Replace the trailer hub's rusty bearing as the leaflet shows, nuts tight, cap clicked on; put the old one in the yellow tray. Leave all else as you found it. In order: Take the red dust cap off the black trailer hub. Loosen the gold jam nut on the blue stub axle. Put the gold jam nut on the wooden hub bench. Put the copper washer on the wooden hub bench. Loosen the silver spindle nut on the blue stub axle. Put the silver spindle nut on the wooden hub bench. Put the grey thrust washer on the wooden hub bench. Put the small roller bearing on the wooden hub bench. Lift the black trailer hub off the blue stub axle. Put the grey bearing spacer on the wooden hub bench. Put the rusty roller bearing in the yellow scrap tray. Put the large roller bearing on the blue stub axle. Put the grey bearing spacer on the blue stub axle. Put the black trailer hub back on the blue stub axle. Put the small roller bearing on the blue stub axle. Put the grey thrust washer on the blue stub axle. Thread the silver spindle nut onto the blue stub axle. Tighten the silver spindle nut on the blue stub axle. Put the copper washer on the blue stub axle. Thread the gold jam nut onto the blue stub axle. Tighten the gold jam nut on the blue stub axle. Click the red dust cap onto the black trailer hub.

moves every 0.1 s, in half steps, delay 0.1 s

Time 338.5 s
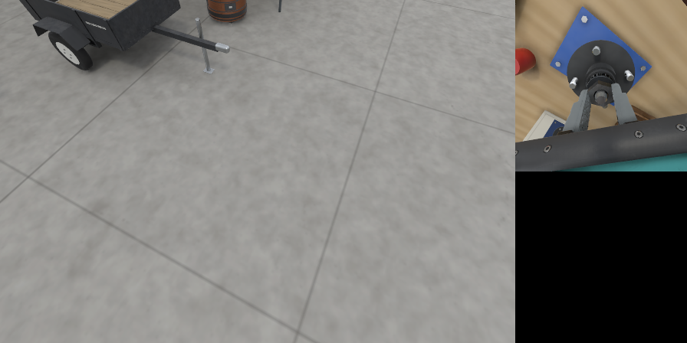C561 R504708999500600500405500469031

R498500500500652498500
R498500500500652498500
R498500498502652500500
R497500499502652499500
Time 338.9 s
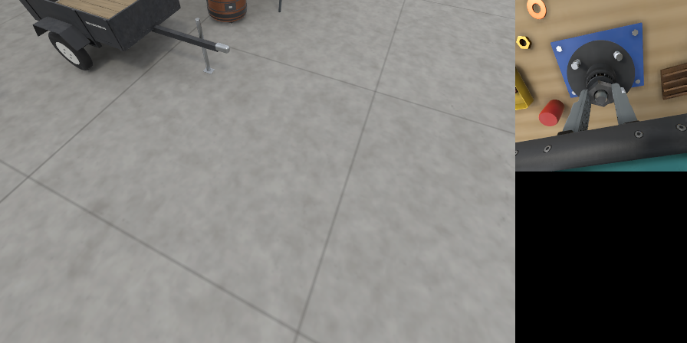C561 R504708999500600500413500550031

R497500500500652500500
R497500500500652500500
R498500499500652500500
R498500499500652500500
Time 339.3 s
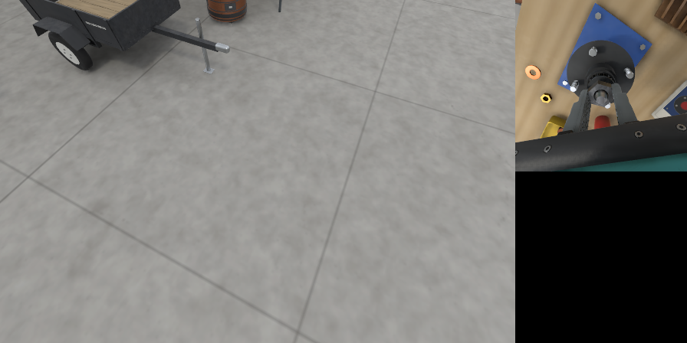C561 R505708999500600500479500598031

R498500500500652500500
R498500500500652500500
R497500499500652500500
R497500499500652500500
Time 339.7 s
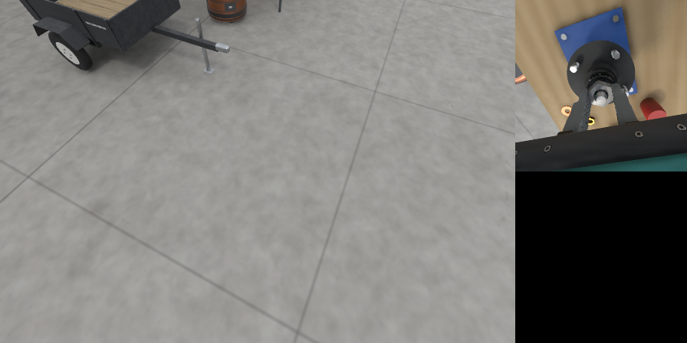C561 R504708999500600500559500581031

R497500500500652500500
R497500500500652500500
R497500501500652500500
R498500500500652500500
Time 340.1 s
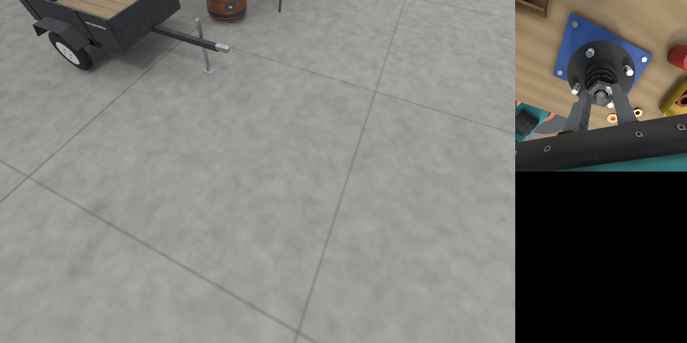C561 R504708999500600500599500510031

R498500500500644500500
R498500500500604500500
R497500499500560500500
hold
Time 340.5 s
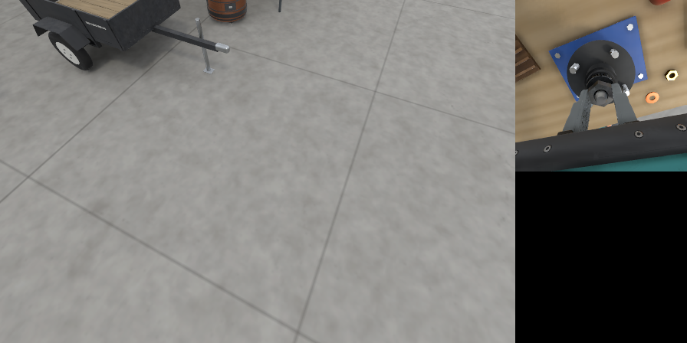C561 R504708999500600500582500442031

hold
hold
hold
R497498500500466500516
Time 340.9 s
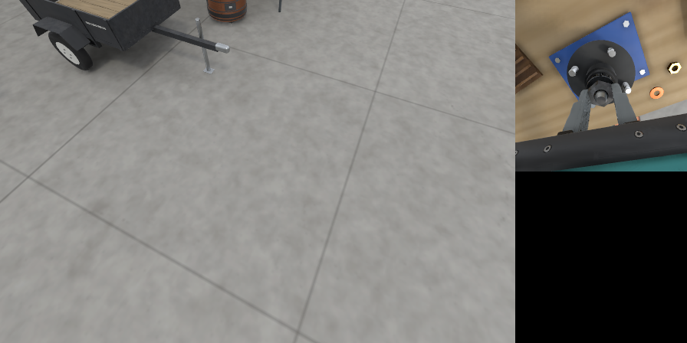C561 R504708999500600500578500437031

R497496500500432500500
R497496500500394500500
R497496499500372500500
R497496499500360500500
